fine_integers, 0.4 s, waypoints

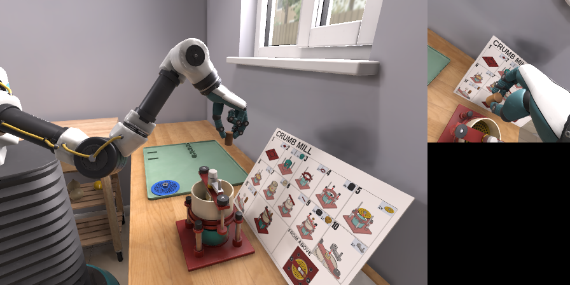R 555 -498 290, 0 0 -100, 94 -34 0, 15, tips 15 32 124, 24 62 126, 6 62 125, -10 43 56, -22 42 50. Base. Camera 167 -949 490, 56 75 -36, 80 -60 1
55484,-49828,28979,-25710,-18025,-64,1466,1453,3244,12387,2376,6175,12555,600,6246,12502,-978,4300,5555,-2186,4200,5045,0,0,0

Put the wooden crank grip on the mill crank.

55553,-49819,28944,-25714,-18027,-28,2,1492,4130,12122,2291,5688,12367,593,5768,12284,-987,4318,5524,-2122,4120,5085,-1723,-505,-1266
